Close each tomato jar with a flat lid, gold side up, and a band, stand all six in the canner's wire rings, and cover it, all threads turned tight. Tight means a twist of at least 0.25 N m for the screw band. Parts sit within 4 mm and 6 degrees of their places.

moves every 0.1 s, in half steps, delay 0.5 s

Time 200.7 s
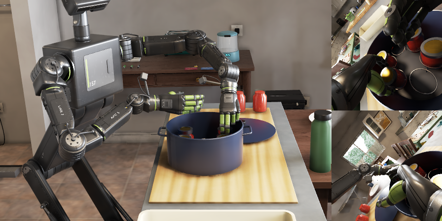C519 R521648719568508573573501432086t515496625i521598626m504597625r487598622l472598606e416668654 L554679705500600502510498600069t514496624i524412625m506413625r490459558l478459553e531612794

L519420543501488498500t500499500i500501500m500501500r500500502l501500501e494460539
L534450573501486498500r500500502l500500501e493478562
L546482596500484500500l500500501e492498575
L551500604499482502500r500500501e489506578
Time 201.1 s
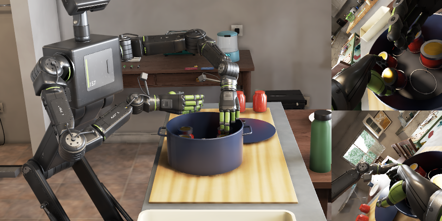C519 R521648719568508573573501432086t515496625i521598626m504597625r487598622l472598606e416668654 L554675705500600502510498600068t515494624i524412625m506412625r490460562l478460557e531610795

R498498499 L549510604500482500500e486512574
L548508601498480499500e483512571
L548508601500480500500
L548508601500480500500
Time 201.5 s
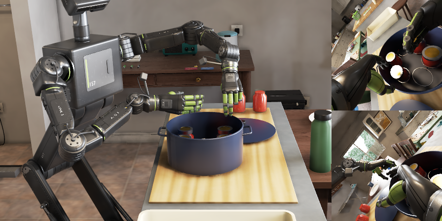C519 R521648719568508573573501432086t515496625i521598626m504597625r487598622l472598606e416668654 L558660714501600502502498600062t515491624i524414625m506414625r490460565l479461559e530603804

L546508602501480498500
L542508605501478498500
L533508607500478500500e469508557
L520508611500478500500
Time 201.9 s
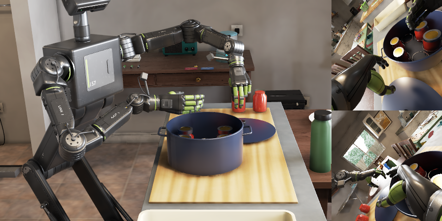C519 R521648719568508573573501432086t515496625i521598626m504597625r487598622l472598606e416668654 L569662736500600501488499599064t515492624i524414625m506414625r490460566l479461560e526605821

L509506612498480499500
L502506614498480499500
L499506615500480500500
L498506612500480500500
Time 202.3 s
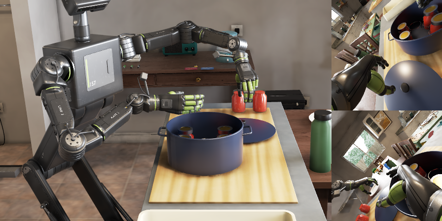C519 R521648719568508573573501432086t515496625i521598626m504597625r487598622l472598606e416668654 L579664759500600500473500596064t515492624i524414625m506414625r490460566l479461560e521608834

L498508612500480500500
L498508612500482500500
L499506610500484500500
L498506606500484500500
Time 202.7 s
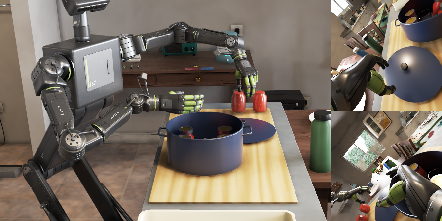C519 R521648719568508573573501432086t515496625i521598626m504597625r487598622l472598606e416668654 L582666784500600499458501591064t515492624i524414625m506414625r490460566l479461560e512612848

L498506591500488500500
L498504566500492500500
L498500540503494499500
L497498516
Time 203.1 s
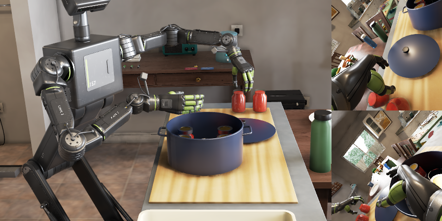C519 R521648719568508573573501432086t515496625i521598626m504597625r487598622l472598606e416668654 L582668808501600499445501583064t515492624i524414625m506414625r490460566l479461560e502616859

L497496501500500500500
hold
L498496499
hold
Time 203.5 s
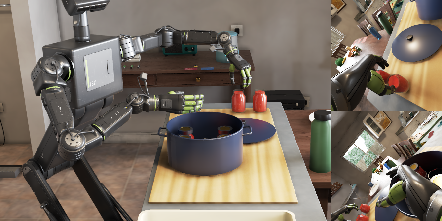C519 R521648719568508573573501432086t515496625i521598626m504597625r487598622l472598606e416668654 L582670828501600498438502578064t515492624i524414625m506414625r490460566l479461560e496618863

hold
hold
hold
hold
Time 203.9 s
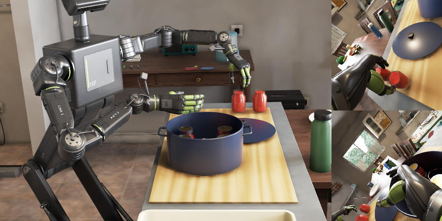C519 R521648719568508573573501432086t515496625i521598626m504597625r487598622l472598606e416668654 L582670830501600499437501577064t515492624i524414625m506414625r490460566l479461560e495619863

L497500497
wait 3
L497514501
L497530501
L497538501501498498500
L498536499
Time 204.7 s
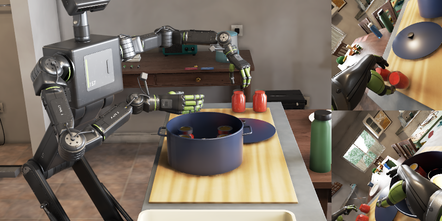C519 R521648719568508573573501432086t515496625i521598626m504597625r487598622l472598606e416668654 L582671830501600499437502577064t515492624i524414625m506414625r490460566l479461560e495619863

L496528498
L496518498
hold
hold
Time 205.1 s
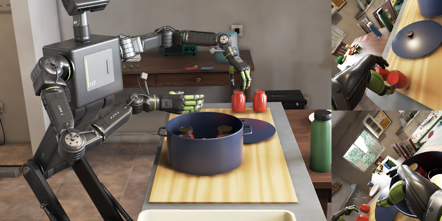C519 R521648719568508573573501432086t515496625i521598626m504597625r487598622l472598606e416668654 L582673830501600499437502577064t515492624i524414625m506414625r490460566l479461560e496619863

hold
Lt500487500i500512500m500512500
hold
Li500511500m500511500
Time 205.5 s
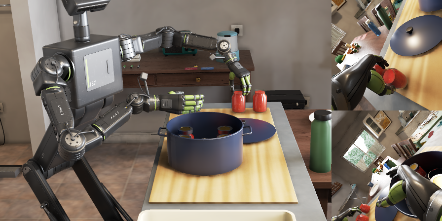C519 R521648719568508573573501432086t515496625i521598626m504597625r487598622l472598606e416668654 L582681830501600499436502577064t515492624i524414625m506414625r490460566l479461560e496619863

Lt501499500i500498500m500498500r500500499
Lt501492499i499499500m500499499r500500497l500500498
Lt501484497i499503499m500503498l501500497
Li499505499m500505498r500500497
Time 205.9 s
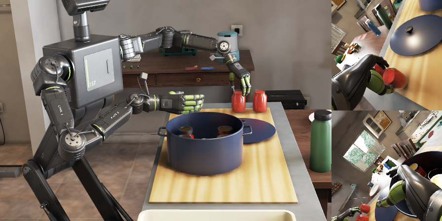C519 R521648719568508573573501432086t515496625i521598626m504597625r487598622l472598606e416668654 L582681830501600499436502577051t515486624i524420626m506420626r490460566l479461560e496619863

Lt501483497i500510498m500510498r500500497l501499497
Lr500500497
Lr500500497l500500498
Li499509499r500500497l500500498
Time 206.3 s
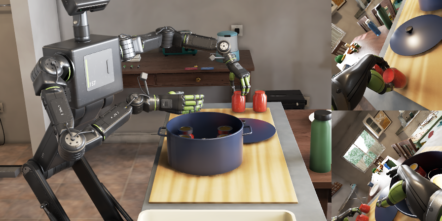C519 R521648719568508573573501432086t515496625i521598626m504597625r487598622l472598606e416668654 L582681830501600499436502577046t515483624i523422626m506422625r490460564l479461559e496619863

L498486495l500500498
L498470490
L495452472500504500500r500499498l500499498
L490436448500510500500
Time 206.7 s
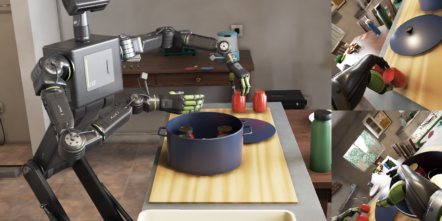C519 R521648719568508573573501432086t515496625i521598626m504597625r487598622l472598606e416668654 L582681830501600499436502577044t515482624i524423625m507424625r490460561l479460555e496619863

L488432421500516500500
L487440403500522500500r499499499l500499499
L484450393500524500500
L481452392500526500500
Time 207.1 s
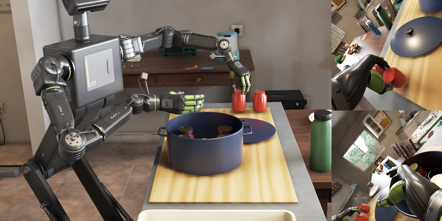C519 R521648719568508573573501432086t515496625i521598626m504597625r487598622l472598606e416668654 L582679829501600499436502577044t515482624i524423625m507424625r491460558l479460553e496618863

L473452395500528500500r500498499
Re504498502 L463452397500528500500e532478470
L454454398500528500500e528474471
L448452402498530499500
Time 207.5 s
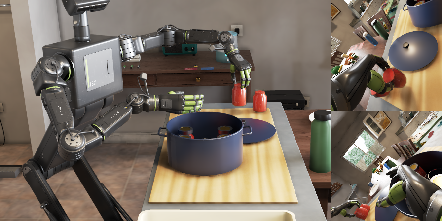C519 R521648719568508573573501432086t515496625i521598626m504597625r487598622l472598606e416668654 L581666811501600499447501585044t515482624i524423625m507424625r490459557l478459551e499617861

L440456405500530500500
L437456408500528500500
R505498509 L432458410499528502500
R517500520 L429458411497526501500e524474464
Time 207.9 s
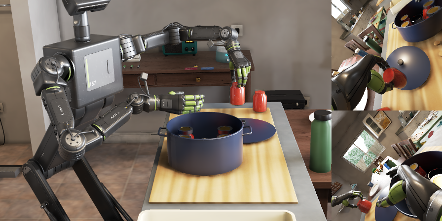C519 R521648719568508573573501432086t515496625i521598626m504597625r487598622l472598606e416668654 L575657788501600499465501594044t515482624i524423625m507424625r490457556l478458551e507614854

R531502535 L429460416498524499500e522470464
R541504546 L431460423500522500500
R543504547 L439466433500518500500
R534504538 L454474450500512500500
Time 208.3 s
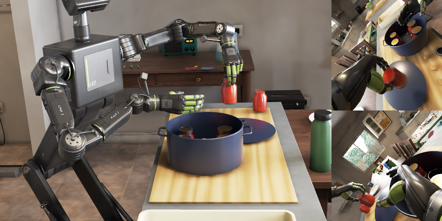C519 R521648719568508573573501432086t515496625i521598626m504597625r487598622l472598606e416667654 L563649767501600499487501599044t515482624i524423625m507424625r490457556l478458551e512609848

R518502523e526498522 L470482468498508499500
R504500510
hold
L497494501
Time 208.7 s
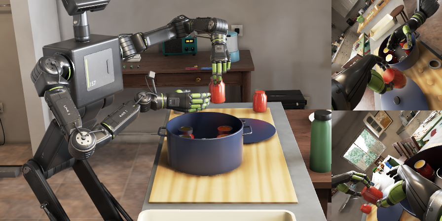C519 R529649728568508573573501432086t515496625i521598626m504597625r487598622l472598606e423669660 L549641749500600499504501600044t515482624i524423625m507424625r490457556l478458551e517603840

R498496499
hold
hold
hold
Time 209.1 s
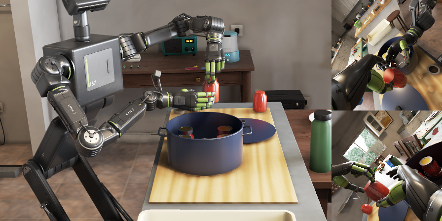C519 R533650732568508573573500432086t515496625i521598626m504597625r487598622l472598606e429670666 L544639744501600498510502600044t515482624i524423625m507424625r490457556l478458551e519601836

R511500520
R528502542
R537504555e545500552 L496496500499500497500
R540504554497502501500
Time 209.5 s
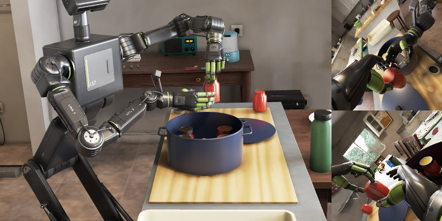C519 R533650732568508573573501432086t515496625i521598626m504597625r487598622l472598606e429670666 L544639744501600498509502600044t515482624i524423625m507424625r490457556l478458551e519601836

R536502543 L496494498499500497500
R526500531e529488528
R511498515e519486510
L496494498
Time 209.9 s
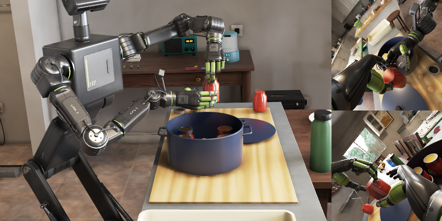C519 R538650738568508573573501432086t515496625i521598626m504597625r487598622l472598606e432671670 L544639744501600498509502600044t515482624i524423625m507424625r490457556l478458551e519601836

hold
Rt500505500i500495500m500494500r500494500l501496502
Rt500511500i500489500m500488500r500488500l501491504
Rt500511500i500490500m500488500r500488500l500490503
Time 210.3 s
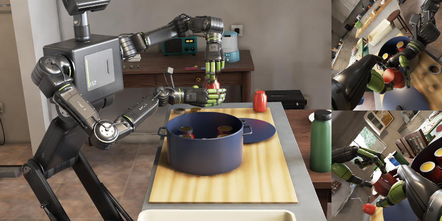C519 R545651747568509572573500431086t515496625i521598626m504597625r487598622l472598606e440669679 L544639744502600497509502600044t515482624i524423625m507424625r490457556l478458551e519601836

Rt500510500i500490500m500488500r500488500l500490502
Rt500510500i500490500m500488500r500488500l500487500
Rt500510500i500490500m500495500r500495500
Rt500497500i500496500m500501500r500502500l500502500
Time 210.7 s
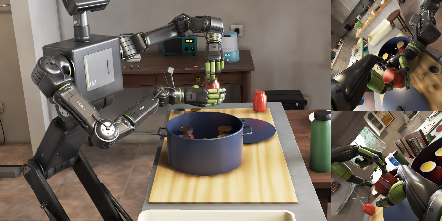C519 R545651747569509572572500431079t515499625i521594626m504594625r487594622l472596607e441668679 L544639744502600497509502600044t515482624i524423625m507424625r490457556l478458551e519601836

Rt499499500m500499500r500499500l500499500
R498498499t500514499i500493499m500495499
Rt502530495i500486497m500491498r501496499l500499500
Rt503539491i500481496m500489497r501495499l500498500
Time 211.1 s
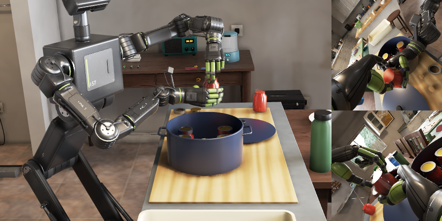C519 R545651747569510572572500431055t515509625i521580626m504579625r487580622l472581609e441668679 L544639744502600497509502600044t515482624i524423625m507424625r490457556l478458551e519601836

Rt502536492r500494499l500497500 Lt502483497
Rt502537491i500479496m501487497
Rl501496501
Rl501495501
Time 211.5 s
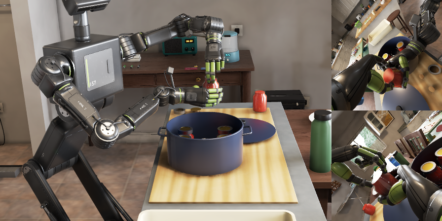C519 R545651747569509572573500431053t515509625i521578625m504578625r487580622l472581609e441668679 L544639744502600497509502600044t515482624i524423625m507424625r490457556l478458551e519601836

Rt502536491i499481496l500496500 L496498500t502487498i499507499m499507498
Rt502535492l500498500 Lt500496500i500502500m500502500
Ri499482497m500489498 Lt500501500i500499500m500499500
Rt501534493l501497500 Lt500503500i500497500m500497500
Rt501533494i500483497m500490498 Lt500505500i500495500m500495500
Rt501532494 Lt500510500i500491500m500491499r500502504l501502502
